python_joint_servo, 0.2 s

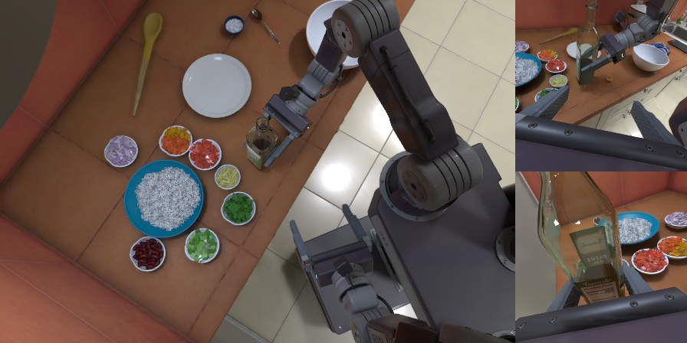R joints 83 67 108 70 61 5, 304 -425 123, 79 36 -50, 41 -91 0, 62. L joints -40 42 133 121 55 5, 250 -207 224, -8 -84 -54, -100 10 0, 110. Torso joints 866. Camera 422 -152 1144, -9 -22 -97, -92 38 0
right.servo_j([1.455, 1.169, 1.890, 1.219, 1.069, 0.090])
right.gripper.move(0.062)
left.servo_j([-0.689, 0.735, 2.320, 2.119, 0.955, 0.082])
left.gripper.move(0.110)
torso.move(0.866)

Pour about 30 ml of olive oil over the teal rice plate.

right.servo_j([1.456, 1.094, 1.934, 1.201, 1.086, 0.124])
right.gripper.move(0.051)
left.servo_j([-0.690, 0.736, 2.320, 2.120, 0.955, 0.081])
